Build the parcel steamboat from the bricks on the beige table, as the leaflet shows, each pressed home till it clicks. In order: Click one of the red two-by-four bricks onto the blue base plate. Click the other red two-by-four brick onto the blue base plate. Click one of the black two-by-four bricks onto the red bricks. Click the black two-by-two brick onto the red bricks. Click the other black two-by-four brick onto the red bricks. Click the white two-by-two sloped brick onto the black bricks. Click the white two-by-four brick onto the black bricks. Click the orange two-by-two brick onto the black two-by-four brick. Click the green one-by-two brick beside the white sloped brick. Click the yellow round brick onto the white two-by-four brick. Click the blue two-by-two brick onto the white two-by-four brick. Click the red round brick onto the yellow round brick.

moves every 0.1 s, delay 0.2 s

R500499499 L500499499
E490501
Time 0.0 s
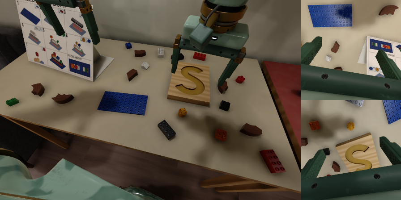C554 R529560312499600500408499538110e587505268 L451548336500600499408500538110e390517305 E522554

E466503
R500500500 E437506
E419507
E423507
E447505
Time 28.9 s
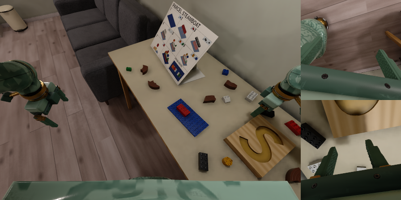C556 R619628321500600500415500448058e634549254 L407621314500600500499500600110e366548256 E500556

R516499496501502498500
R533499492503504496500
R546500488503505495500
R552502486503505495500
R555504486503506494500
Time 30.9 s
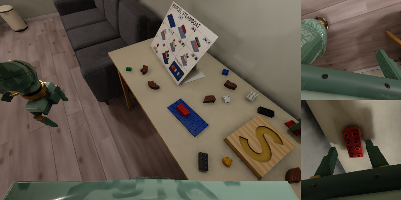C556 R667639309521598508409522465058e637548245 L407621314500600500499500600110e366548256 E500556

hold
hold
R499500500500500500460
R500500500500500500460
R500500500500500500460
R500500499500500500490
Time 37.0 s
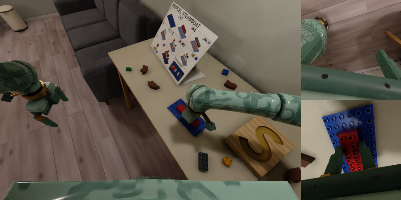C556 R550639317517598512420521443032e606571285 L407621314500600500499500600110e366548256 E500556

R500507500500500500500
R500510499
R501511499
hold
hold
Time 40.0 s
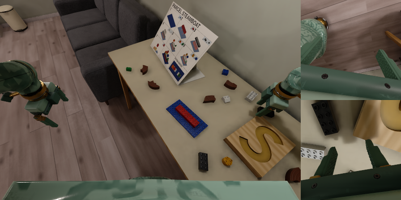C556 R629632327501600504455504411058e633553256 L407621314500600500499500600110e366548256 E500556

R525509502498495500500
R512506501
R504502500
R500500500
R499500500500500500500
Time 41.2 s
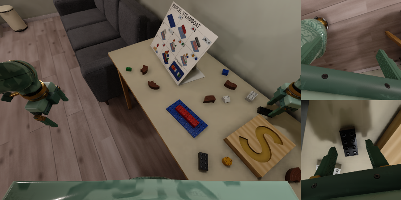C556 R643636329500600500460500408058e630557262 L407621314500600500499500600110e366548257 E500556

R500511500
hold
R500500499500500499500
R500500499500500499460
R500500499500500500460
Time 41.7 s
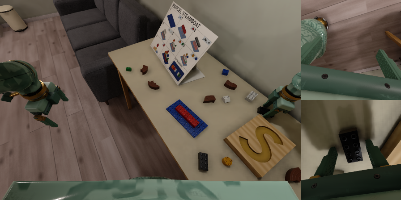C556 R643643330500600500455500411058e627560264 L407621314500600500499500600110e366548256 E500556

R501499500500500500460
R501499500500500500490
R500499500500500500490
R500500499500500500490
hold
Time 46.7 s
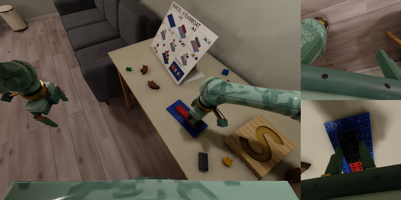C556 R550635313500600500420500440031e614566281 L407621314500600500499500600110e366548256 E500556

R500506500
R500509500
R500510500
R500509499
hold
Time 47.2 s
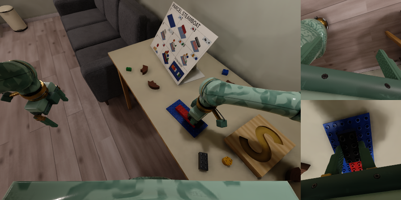C556 R550636314500600501420500440031e614567281 L407621314500600500499500600110e366548257 E500556

hold
R500505499
R500502499499500500528
R500501499
R500499500500500500500
hold
R501497500
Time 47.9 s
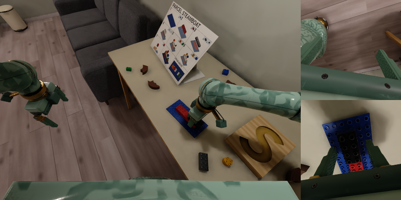C556 R550637313500600499420500440059e613567281 L407621314500600500499500600110e366548256 E500556

R503487499
R507476497500501500500
R522476492500503500500
R537482487500504500500
R545488484500504500500
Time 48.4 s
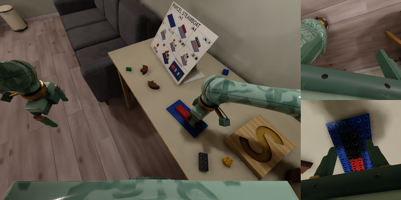C556 R552631313500600500420500440059e615564280 L407621314500600500499500600110e366548256 E500556

R547491483500504500500
R547493483499505500500
R547494483499505500500
R547496483500505500500
R547497483500505500500
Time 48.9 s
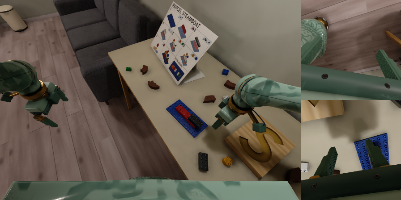C556 R574625305500600500415500447059e630554262 L407621314500600500499500600110e366548256 E500556

R545498484500504500500
R539499486500504500500
R524500491
hold
R501500500
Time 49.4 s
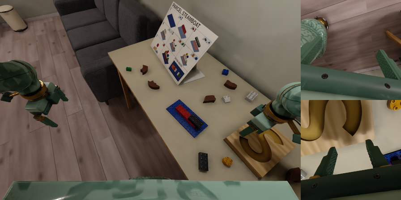C556 R598624297499600500411500454059e638542242 L407621314500600500499500600110e366548256 E500556

hold
B499500499
B493500490
B483501473
B473503455
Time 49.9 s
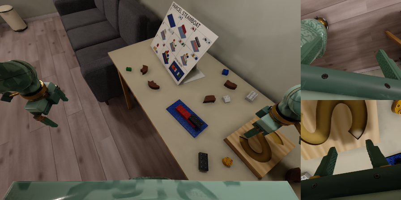C556 R600624296500600500411500454059e638542240 L407621314500600500499500600110e366548256 E500556

B466505444
B463505440
B465504443
B471503454
B481502470
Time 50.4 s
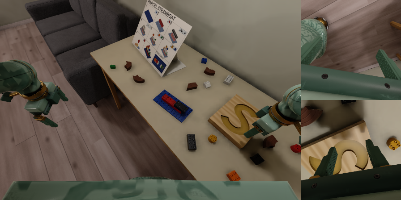C556 R600624296500600500411500454059e638542240 L407621314500600500499500600110e366548257 E500556

hold
hold
hold
hold
hold
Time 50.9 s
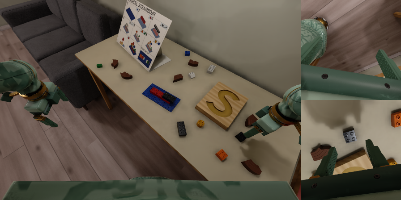C556 R600624296500600500411500454059e638542240 L407621314500600500499500600110e366548256 E500556

hold
hold
R501513500
R502525499
R502528498500501500500
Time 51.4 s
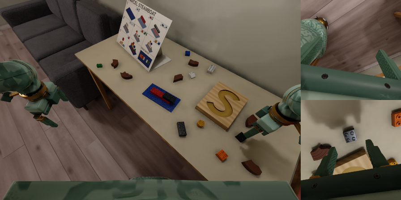C556 R600624296500600500411500454059e638542240 L407621314500600500499500600110e366548256 E500556

R501523499
R501513499
R500504499
hold
hold
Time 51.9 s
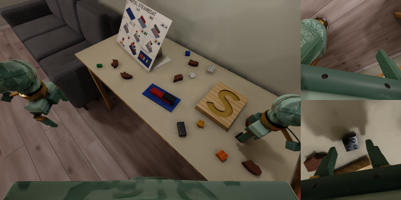C556 R601635296500600500411500455059e637546243 L407621314500600500499500600110e366548256 E500556

hold
R500507502500497500500
R500514503500494500500
R500517502500495500500
R500516501
R499510500500499500500
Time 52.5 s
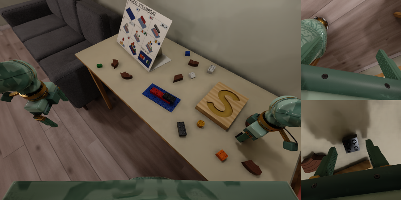C556 R601638297500600500413500451059e637547245 L407621314500600500499500600110e366548256 E500556

hold
hold
R500499500500500500460
R500499500500500500460
R500499500500500500460
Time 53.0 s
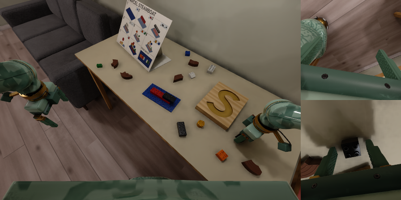C556 R601643297500600500414500449059e636550246 L407621314500600500499500600110e366548256 E500556

R500500499500500500470
hold
hold
R500499500
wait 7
R498484500
R494469504
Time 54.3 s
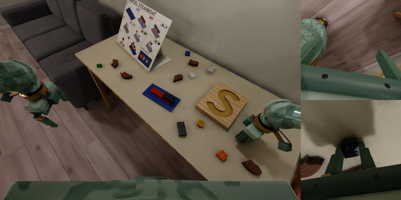C556 R601643297500600500414500449031e636550246 L407621314500600500499500600110e366548256 E500556

R479468514500498500500
R464476523500495500500
R455484529500494500500
R452489532500494500500
R452493531500494500500e476517548
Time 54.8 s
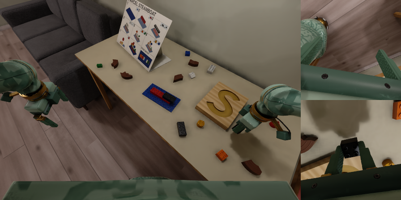C556 R590630304500600500416500445031e635549250 L407621314500600500499500600110e366548256 E500556

R452494531500494500500
R452494531500494500500
R452495531501494500500
R451496532501494500500
R451497531501494500500
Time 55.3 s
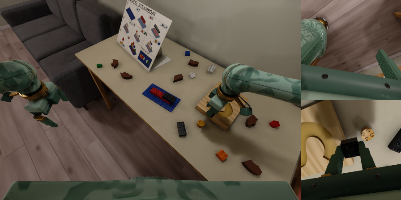C556 R564627320500600499423500437031e622558274 L407621314500600500499500600110e366548256 E500556

R452498532501494500500
R452499531501494500500
R452499531501494501500
R452500531501494501500
R453501532501494500500
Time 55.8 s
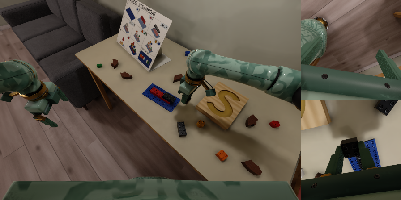C556 R538626337501600499430500428031e600562294 L407621314500600500499500600110e366548256 E500556

R455503530501494500500
R464506524501496500500
R475508517502497501500
R488506509
hold
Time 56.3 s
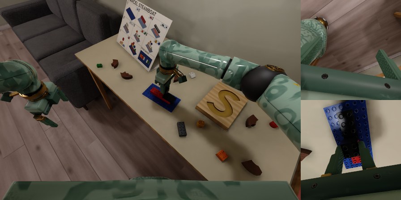C556 R516627351501600499437499422031e572563304 L407621314500600500499500600110e366548256 E500556

hold
hold
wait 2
R499503499
R497506498
R497509498
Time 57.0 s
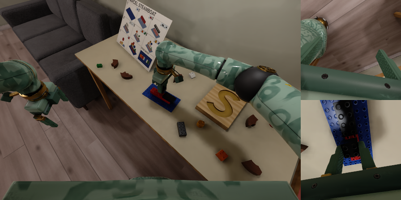C556 R514628353500600500438500421031e568564304 L407621314500600500499500600110e366548256 E500556

R499510500
R501509500
R502507498
R502505498
R501503499
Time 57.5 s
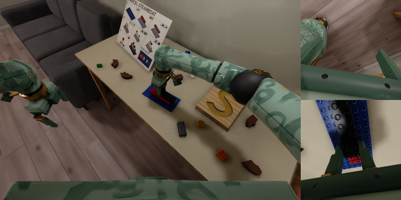C556 R513633353500600500438500422031e566567304 L407621314500600500499500600110e366548256 E500556

hold
hold
hold
R501500500500501499500
hold
R500501500
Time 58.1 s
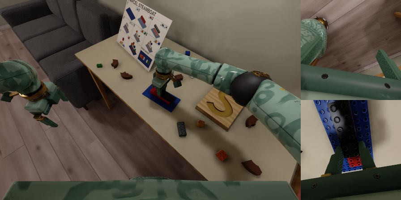C556 R514635352500600500438500422031e566567303 L407621314500600500499500600110e366548256 E500556

R500503499
R500505499
R500506499
R500508499
R500510499
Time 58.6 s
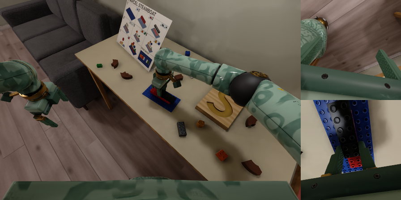C556 R514636353501600500437501422031e566568303 L407621314500600500499500600110e366548257 E500556

hold
hold
hold
R501504499
R501501499500500500528
R500500499
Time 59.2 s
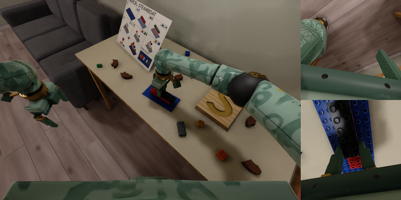C556 R514636353500600500438500422031e565568303 L407621314500600500499500600110e366549257 E500556

hold
hold
R501497499
R502486495500503500500
R505475490500506500500
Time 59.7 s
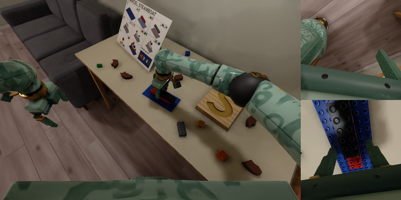C556 R514636352500600500438500422059e565568303 L407621314500600500499500600110e366548256 E500556

R511478478500511500500
R515489466500517500500
R518495460500520500500
R518496459499520501500
R518498459499520501500
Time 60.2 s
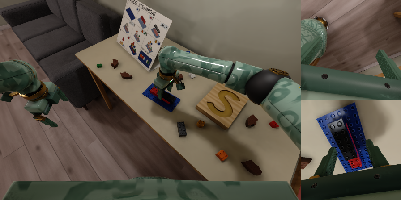C556 R518628344501600501426501433059e577565302 L407621314500600500499500600110e366548256 E500556

R518500459499521500500
R518504458499521500500
R518507459499520500500
R518510459499520500500
R517511461499519500500
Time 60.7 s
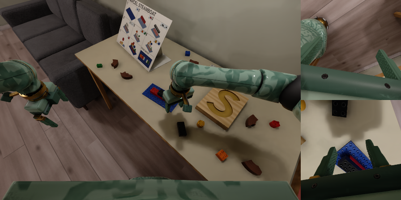C556 R527628323500600501407500464059e595564296 L407621314500600500499500600110e366548256 E500556

R514513469499516500500
R510513478499511500500
R505508488499506500500
R501503495
hold
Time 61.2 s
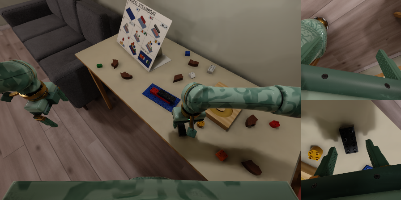C556 R535634306500600501400500494059e604567289 L407621314500600500499500600110e366548256 E500556

hold
R501509501
R501517502
R501518501
R501514501
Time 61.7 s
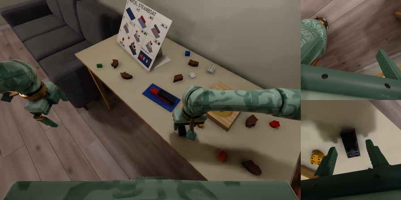C556 R535636305500600500400500496059e605568288 L407621314500600500499500600110e366548256 E500556

R501508500
hold
hold
R500499500500500500460
R500499500500500500460
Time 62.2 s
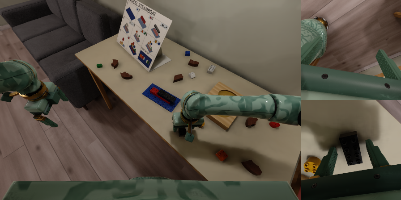C556 R536643305500600500400500496059e604571287 L407621314500600500499500600110e366548256 E500556

R500500500500500500460
R500500500500500500490
R500500500500500500490
R500500500500500500490
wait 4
R500489500
R501477500500499500500
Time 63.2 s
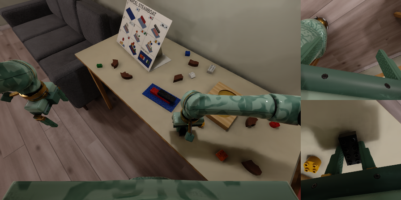C556 R536643305500600500400500495031e604571287 L407621314500600500499500600110e366548256 E500556

R503470504500495500500
R505469507500490500500
R507472510500487500500
R508476510500485500500
R508479510500486499500
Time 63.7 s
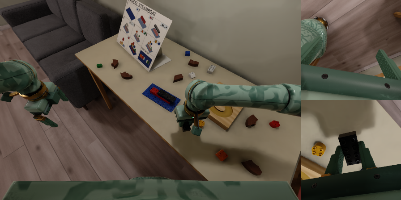C556 R537630307500600500401500486031e606564289 L407621314500600500499500600110e366548256 E500556

R507482509499488499500
R504489506499492500500
R501496502500497500500
hold
hold
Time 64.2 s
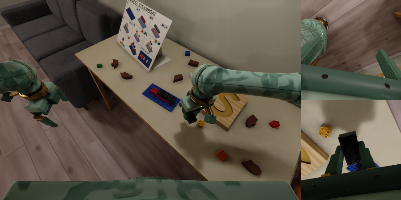C556 R540621312500600500406500466031e609558289 L407621314500600500499500600110e366548256 E500556

hold
B502501502
B506502506
B511503511
B515504515
B518505519
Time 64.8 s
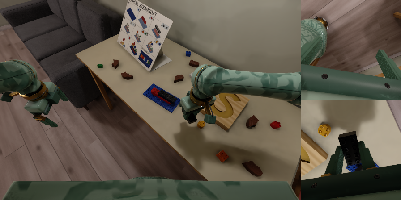C556 R540621312500600500406500466031e608558290 L407621314500600500499500600110e366548257 E500556

B522506522
B525507525
B527507527
B528508529
B528508529
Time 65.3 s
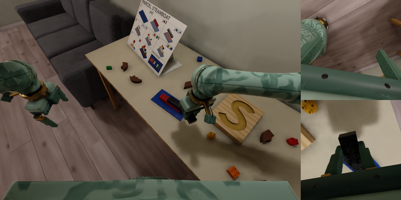C556 R540621312500600500406500466031e609558290 L407621314500600500499500600110e366548257 E500556

B527508528
B527507527
B525507525
B522506523
B519505519
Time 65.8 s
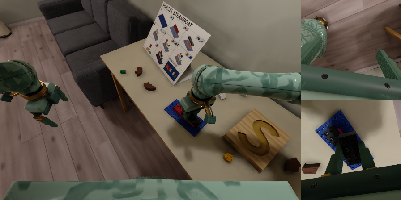C556 R540621312500600500406500466031e608558292 L407621314500600500499500600110e366548256 E500556

B515504515
B511503511
B507502507
hold
hold
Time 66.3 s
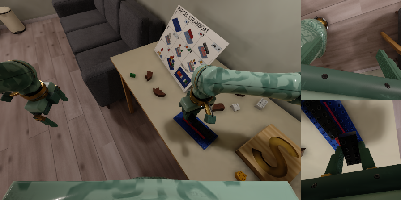C556 R540621312500600500406500466031e609558289 L407621314500600500499500600110e366548256 E500556

hold
hold
hold
R503502504500495500500
R507505508500489500500
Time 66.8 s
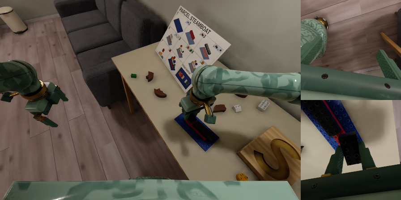C556 R540621312500600500406500466031e609558289 L407621314500600500499500600110e366548256 E500556

R509508511500485500500
R510510511500483500500
R508513510500486500500
R506513507500490500500
R503508503501494500500
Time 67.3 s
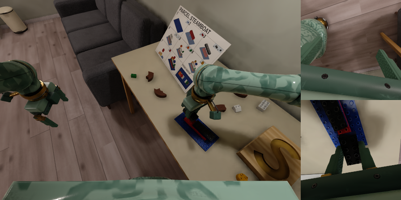C556 R543625316500600500415500448031e610560288 L407621314500600500499500600110e366548256 E500556

R501502501
hold
hold
hold
hold
R500500500
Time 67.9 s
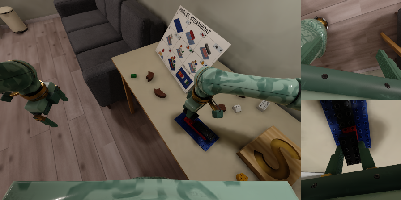C556 R545628318500600500420500440031e610562287 L407621314500600500499500600110e366548256 E500556

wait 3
R501502498499500500500
R501506496
R501509497
R500510499
R500509499
R501508498
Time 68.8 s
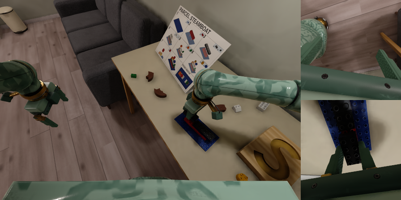C556 R545631317500600499420500440031e610563286 L407621314500600500499500600110e366548256 E500556

R501505498
R501502499
hold
R500500500
hold
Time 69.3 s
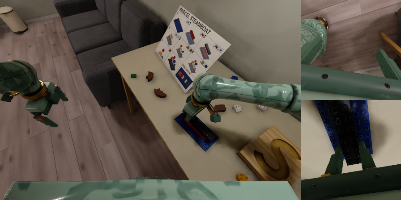C556 R546634317500600499420500440031e609565286 L407621314500600500499500600110e366548256 E500556

hold
R500500499
R500501499
R500502499
R500503499
R500505499
R500506499
R500508499
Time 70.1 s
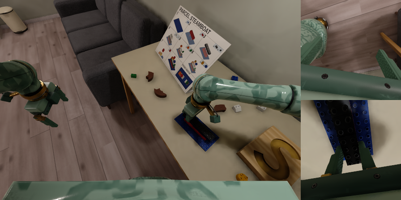C556 R546635317500600500420500440031e609566285 L407621314500600500499500600110e366548256 E500556

R500510499
R500509499
hold
hold
R500504499
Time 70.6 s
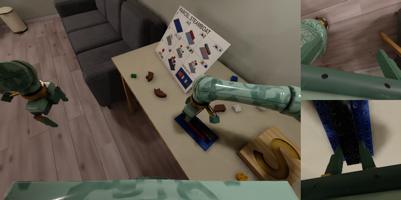C556 R546636317500600500420500440031e609566286 L407621314500600500499500600110e366548257 E500556

R500501499500500500528
R500500499
hold
hold
R501497500
R505487501500501500500
